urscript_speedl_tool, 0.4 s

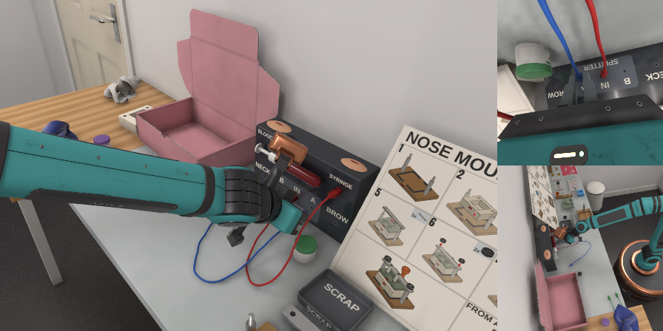R 118 501 566, 59 61 53, -66 0 75, 12. Camera 554, 2 56 83, 100 -3 0

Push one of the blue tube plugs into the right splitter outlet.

speedl(in_tool([-0.002, 0.001, 0.000, 0.00, 0.00, 0.00]), a=5)
rq_move(255)
